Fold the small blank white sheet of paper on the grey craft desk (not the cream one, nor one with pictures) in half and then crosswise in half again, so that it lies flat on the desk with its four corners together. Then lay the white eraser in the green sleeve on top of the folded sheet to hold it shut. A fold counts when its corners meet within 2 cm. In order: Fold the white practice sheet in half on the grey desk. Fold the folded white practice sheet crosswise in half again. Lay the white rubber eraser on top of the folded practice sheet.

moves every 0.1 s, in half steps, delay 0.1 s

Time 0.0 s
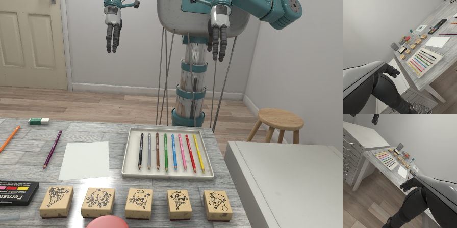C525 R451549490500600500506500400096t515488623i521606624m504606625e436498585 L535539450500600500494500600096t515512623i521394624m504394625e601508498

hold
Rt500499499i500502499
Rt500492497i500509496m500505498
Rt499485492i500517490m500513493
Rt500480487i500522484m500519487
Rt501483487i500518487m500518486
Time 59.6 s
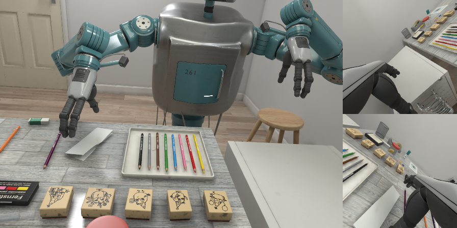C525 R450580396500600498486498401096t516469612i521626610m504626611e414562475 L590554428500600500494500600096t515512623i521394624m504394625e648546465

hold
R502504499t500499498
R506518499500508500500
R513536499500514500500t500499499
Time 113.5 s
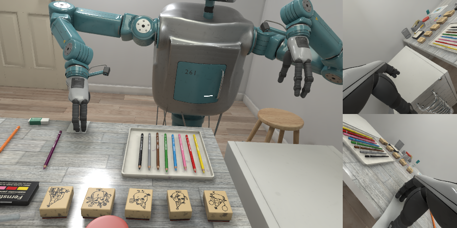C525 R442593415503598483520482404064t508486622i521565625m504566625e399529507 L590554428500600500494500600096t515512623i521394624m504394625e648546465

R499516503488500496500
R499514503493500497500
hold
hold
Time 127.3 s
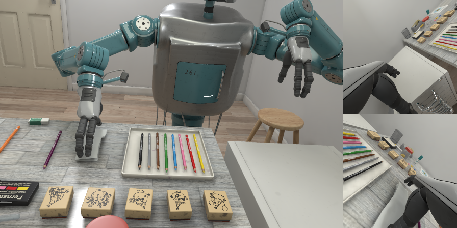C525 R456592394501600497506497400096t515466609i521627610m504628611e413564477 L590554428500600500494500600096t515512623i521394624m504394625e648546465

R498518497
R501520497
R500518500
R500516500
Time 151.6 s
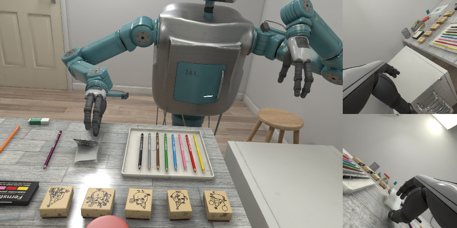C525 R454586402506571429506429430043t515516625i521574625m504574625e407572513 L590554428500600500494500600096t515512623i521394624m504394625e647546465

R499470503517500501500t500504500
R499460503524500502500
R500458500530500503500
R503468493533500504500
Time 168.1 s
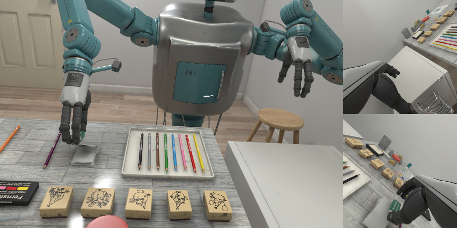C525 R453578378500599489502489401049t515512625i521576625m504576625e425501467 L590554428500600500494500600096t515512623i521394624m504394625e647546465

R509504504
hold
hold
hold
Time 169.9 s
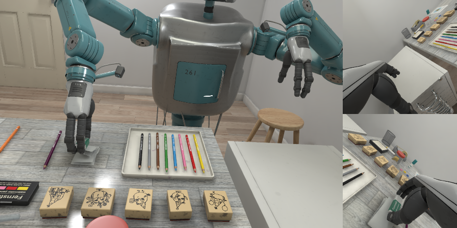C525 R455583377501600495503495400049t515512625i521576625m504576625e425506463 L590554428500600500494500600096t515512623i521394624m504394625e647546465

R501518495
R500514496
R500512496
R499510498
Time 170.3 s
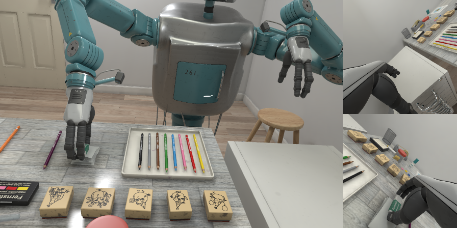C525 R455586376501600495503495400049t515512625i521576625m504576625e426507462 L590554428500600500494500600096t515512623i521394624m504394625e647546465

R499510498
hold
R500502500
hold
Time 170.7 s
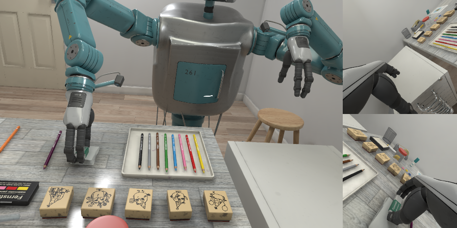C525 R455588375501600495503495400049t515512625i521576625m504576625e426508461 L590554428500600500494500600096t515512623i521394624m504394625e647546465

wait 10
R501494502
R499486503
R500478504
R500476507
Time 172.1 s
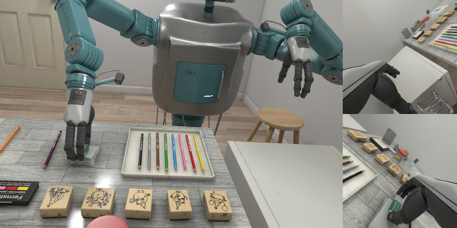C525 R455585376500600495503495400049t515512625i521576625m504576625e426507462 L590554428500600500494500600096t515512623i521394624m504394625e647546465

R501474509
R499474510
R499476510
R498482508499498503500
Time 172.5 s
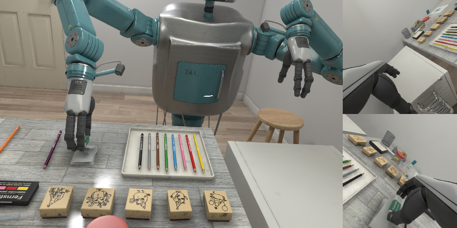C525 R455580378500600495503495400049t515512625i521576625m504576625e425505464 L590554428500600500494500600096t515512623i521394624m504394625e647546465

R495488503497496511500
R493496500496496516500
R495502499497496514500
R496508498
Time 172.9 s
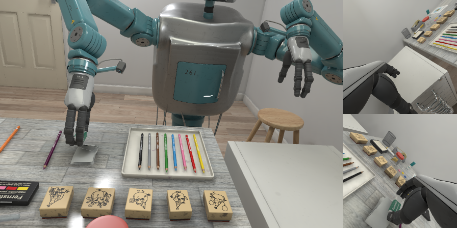C525 R453579378492599493506493400049t515512625i521576625m504576625e425503466 L590554428500600500494500600096t515512623i521394624m504394625e647546465

R500514496
R502518492e500516488
R501520490e498518489
R498520489e497520490
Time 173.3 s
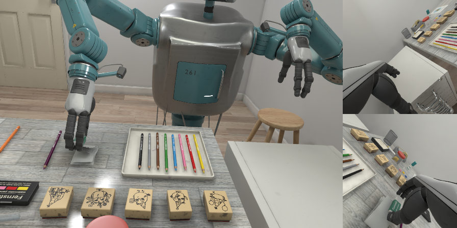C525 R453582377492599493506493400049t515512625i521576625m504576625e426505464 L590554428500600500494500600096t515512623i521394624m504394625e647546465

R499520491e500518488
R500518493
R501516495
R501514497
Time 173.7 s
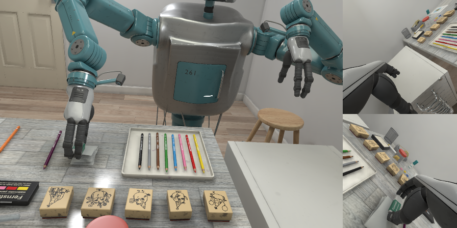C525 R453585375492599493506493400049t515512625i521576625m504576625e426508462 L590554428500600500494500600096t515512623i521394624m504394625e647546465

R501512497
R499508498
R500504500
R500502500
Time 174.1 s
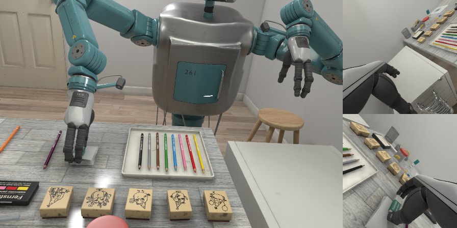C525 R453587375492599493506493400049t515512625i521576625m504576625e426509461 L590554428500600500494500600096t515512623i521394624m504394625e647546465

R500502500
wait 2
Rt501507500i499496500m500498500
Rt499500500i500499500m500499500
Rt500499500i500501500m500501500
Rt500499500i500502500m500502500
Rt500499500i500502500m500503500
Rt500498500i500503500m500503500
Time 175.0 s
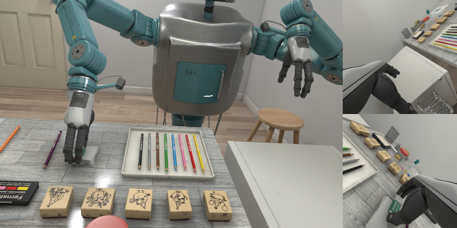C525 R453588375492599493506493400053t515510625i521578626m504578626e426509461 L590554428500600500494500600096t515512623i521394624m504394625e647546465

Rt500495500i500506500m500506500
Rt500497500
Rt500500499
Rt500502500
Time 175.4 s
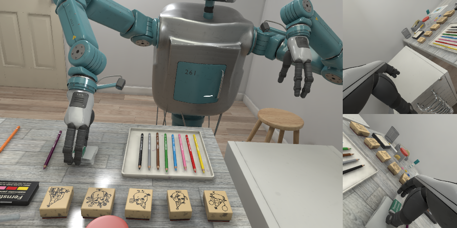C525 R453588375492599493506493400062t515507625i521584626m504584626e426509461 L590554428500600500494500600096t515512623i521394624m504394625e647546465

Rt500502500
hold
hold
hold
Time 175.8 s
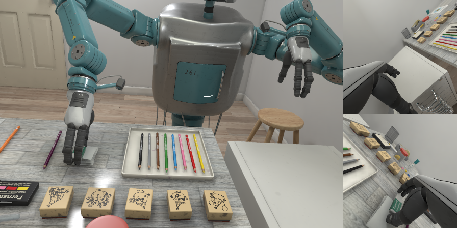C525 R453588375492599493506493400061t515509625i521584626m504585626e426509461 L590554428500600500494500600096t515512623i521394624m504394625e647546465

R500498500
R500494500
R500490500
R500488500
R500484500
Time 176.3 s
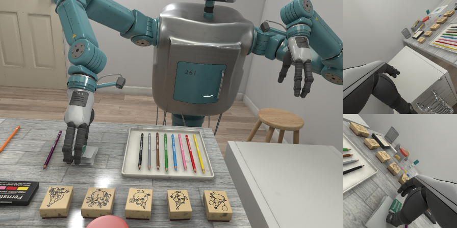C525 R453586375492599493506493400061t515509625i521584626m504585626e426508461 L590554428500600500494500600096t515512623i521394624m504394625e647546465

R500478500
R500470500
R500466500
R500454504
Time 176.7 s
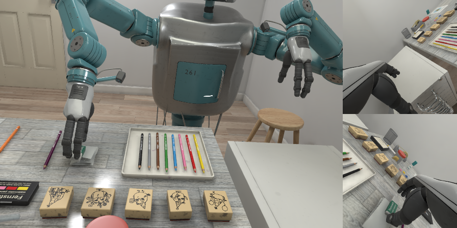C525 R453581375492599493506493400061t515509625i521584626m504585626e426506463 L590554428500600500494500600096t515512623i521394624m504394625e647546465

R499446510
R498448524502500496500
R498458539506502494500
R496464549508502493500
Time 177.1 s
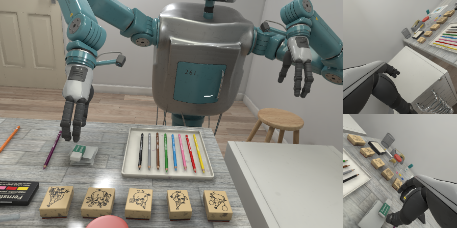C525 R453571378493600494506494400061t515509625i521584626m504585626e423502469 L590554428500600500494500600096t515512623i521394624m504394625e647546465

R497468553507500491500
R496474549505500492500
R496478540506500494500
R498484527505500497500
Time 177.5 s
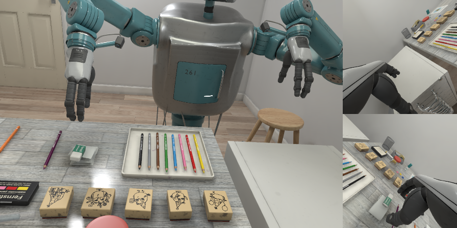C525 R452565388498600497505497400061t515509625i521584626m504585626e418502476 L590554428500600500494500600096t515512623i521394624m504394625e648546465

R500490519503500498500
R499494510
R500498504502500499500
hold
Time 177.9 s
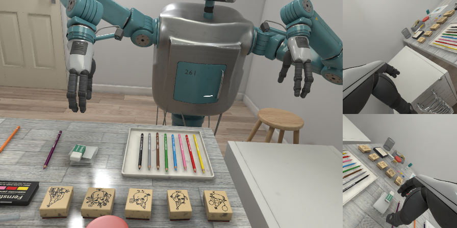C525 R452563392500600499505499400061t515509625i521584626m504585626e416502480 L590554428500600500494500600096t515512623i521394624m504394625e647546465

hold
hold
R499508491498500501500t500494500i500506500m500506500
R498518480496500500500t500489500i500512500m500512500
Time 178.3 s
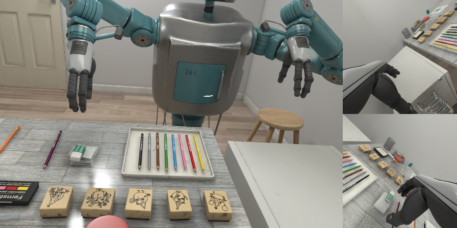C525 R452563392500600499505499400063t515508625i521586626m504586626e416502479 L590554428500600500494500600096t515512623i521394624m504394625e647546465

R496530470495500499500t500488500i500512500m500512500
R495534464493498500500
R497538460491498501500
R497538460490500499500
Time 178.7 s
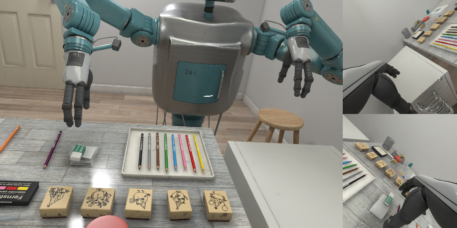C525 R451570384500600495506495400086t515496625i521597626m504597626e418504474 L590554428500600500494500600096t515512623i521394624m504394625e647546465

R496538463490500499500
R497536464493498500500
R498530469493500500500
R497526476
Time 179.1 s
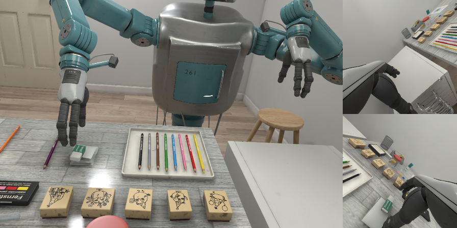C525 R451577377501599489506489401087t515496625i521597626m504597626e420507468 L590554428500600500494500600096t515512623i521394624m504394625e647546465

R499524487496500500500
R500526496
R500528500
R498528501
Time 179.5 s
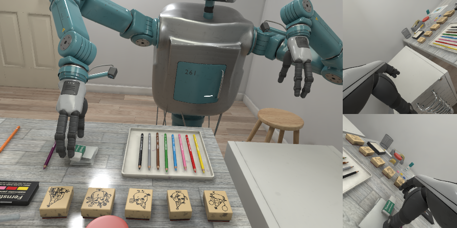C525 R451583375500599488506488401087t515496625i521597626m504597626e421509466 L590554428500600500494500600096t515512623i521394624m504394625e647546465

R500524500
R500518500
R500514500
R499512498
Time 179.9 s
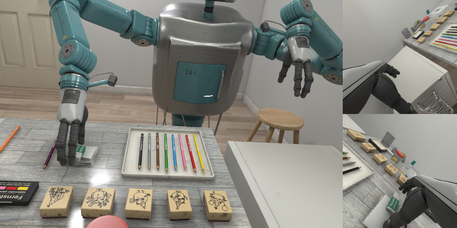C525 R451587375500599488506488401087t515496625i521597626m504597626e421511465 L590554428500600500494500600096t515512623i521394624m504394625e647546465

R500510500
R500510500
R500512500
R500512500
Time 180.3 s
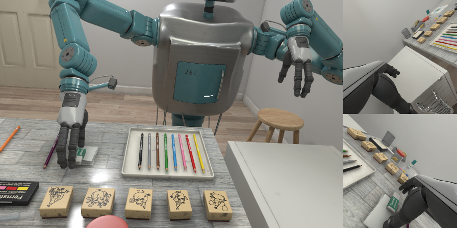C525 R451589375500599487506487401086t515496625i521597626m504597626e421512464 L590554428500600500494500600096t515512623i521394624m504394625e647546465

R498514501
R498516501
R498520501
R498520501t501499499
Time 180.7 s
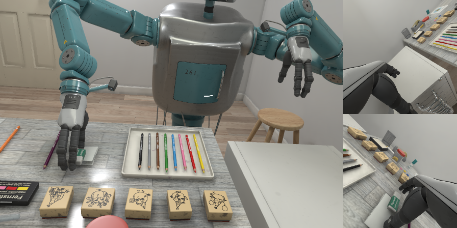C525 R451590375501599488506488401085t514497625i521597626m504597626e422513464 L590554428500600500494500600096t515512623i521394624m504394625e647546465

R497518502
hold
R496512500t502498500
R496508500t503498500
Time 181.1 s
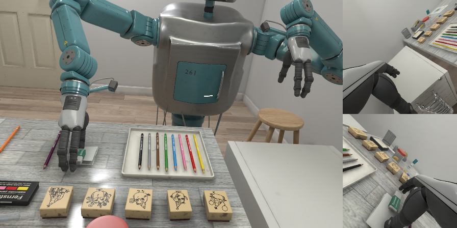C525 R451590375501599488507488401085t514498624i521597626m504597626e422512463 L590554428500600500494500600096t515512623i521394624m504394625e648546465

R496504500
R497502502t503498500
R497500502t503497500
R497498499
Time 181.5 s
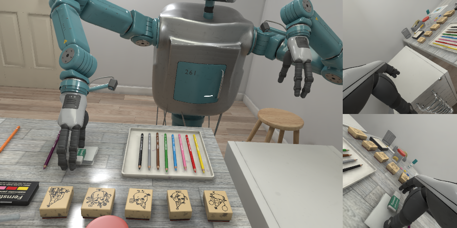C525 R451589375500599488506488401086t515496624i521597626m504597626e421512464 L590554428500600500494500600096t515512623i521394624m504394625e647546465

R497496499
R500492500
R500490500
R500490500t500501501
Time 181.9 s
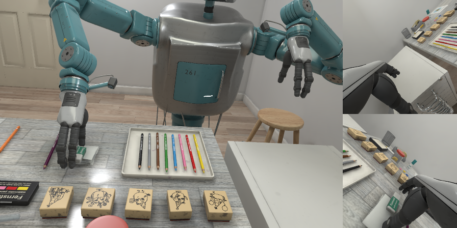C525 R451588375500599488506488401088t517494624i521597626m504597626e421511465 L590554428500600500494500600096t515512623i521394624m504394625e647546465

R499488498
R500484500t498502501
R500478500t499502500
R500476500
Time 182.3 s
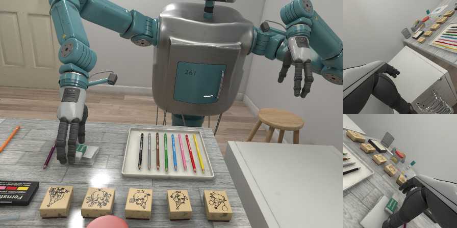C525 R451584375500599487506487401087t516496625i521597626m504597626e421510466 L590554428500600500494500600096t515512623i521394624m504394625e647546465

R500474500
R500474500
R500478500
R499484498
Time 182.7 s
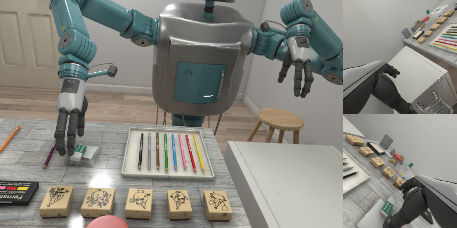C525 R451579375501599487506487401086t516497625i521597626m504597626e421508467 L590554428500600500494500600096t515512623i521394624m504394625e647546465

R499492498t499500500
R500498500
hold
hold
R501482509
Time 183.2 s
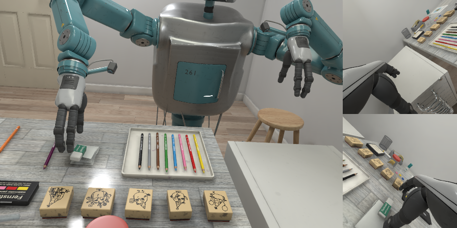C525 R451578375500599487506487401086t515497625i521597626m504597626e421507467 L590554428500600500494500600096t515512623i521394624m504394625e647546465

R500462519
R497442534502500499500
R498436548504500500500
R497442562510500501500
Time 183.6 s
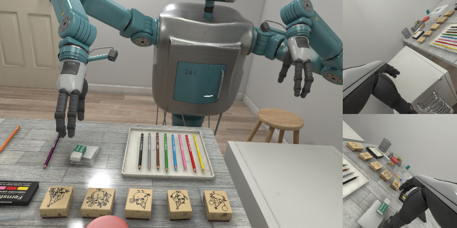C525 R450568382501599488506488401086t515497625i521597626m504597626e417504475 L590554428500600500494500600096t515512623i521394624m504394625e647546465

R496454572514500501500
R495466570514500501500
R496472560512502500500
R499480545510502501500
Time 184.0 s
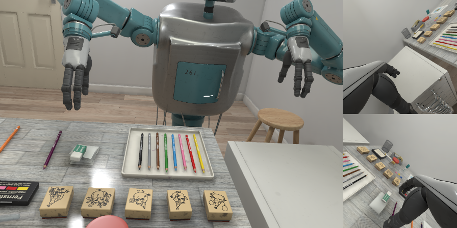C525 R449560396500600497506497400086t515497625i521597626m504598626e412503485 L590554428500600500494500600096t515512623i521394624m504394625e647546465

R500488531507500500500
R499494514
R500498504
R500500500
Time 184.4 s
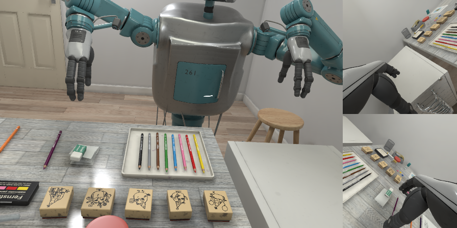C525 R449558400500600500506500400086t515497625i521597626m504598626e411503487 L590554428500600500494500600096t515512623i521394624m504394625e647546465

hold
hold
hold
hold
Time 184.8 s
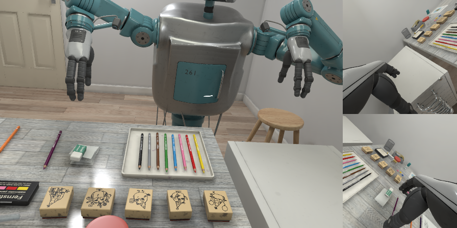C525 R449558400500600500506500400086t515497625i521597626m504598626e411503487 L590554428500600500494500600096t515512623i521394624m504394625e647546465

hold
hold
hold
hold
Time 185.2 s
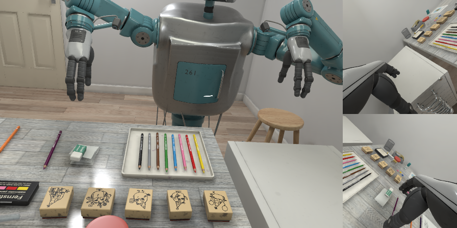C525 R449558400500600500506500400086t515497625i521597626m504598626e411503487 L590554428500600500494500600096t515512623i521394624m504394625e647546465

done
